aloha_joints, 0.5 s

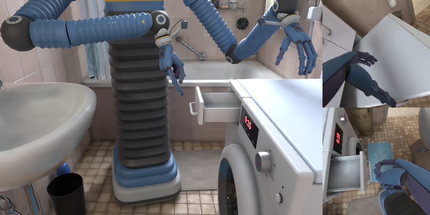R joints 63 25 -88 122 44 -84 157, 495 142 868, -5 69 -72, 58 -57 -59, 0, tips 35 90 107, 30 119 142, 5 31 68, -9 29 61. L joints 7 35 12 118 37 -89 7, 603 508 911, 0 0 -100, -100 0 0, 116, tips 15 27 139, 23 -111 142, 6 -111 142, -11 -111 137. Torso joints 439. Camera 1362 -134 1135, -90 18 -40, 20 98 -2
[0.125, 0.619, 0.212, 2.055, 0.638, -1.556, 0.119, 1.00, 0.015, 0.027, 0.139, 0.023, -0.111, 0.142, 0.006, -0.111, 0.142, -0.011, -0.111, 0.137, 1.095, 0.444, -1.539, 2.129, 0.769, -1.458, 2.734, 0.00, 0.035, 0.090, 0.107, 0.030, 0.119, 0.142, 0.005, 0.031, 0.068, -0.009, 0.029, 0.061, 0.439]

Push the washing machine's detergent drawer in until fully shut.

[0.126, 0.620, 0.213, 2.056, 0.639, -1.558, 0.119, 1.00, 0.015, 0.027, 0.139, 0.023, -0.111, 0.142, 0.006, -0.111, 0.142, -0.011, -0.111, 0.137, 1.101, 0.440, -1.553, 2.132, 0.771, -1.454, 2.766, 0.00, 0.035, 0.090, 0.108, 0.030, 0.118, 0.142, 0.005, 0.030, 0.068, -0.009, 0.029, 0.061, 0.438]
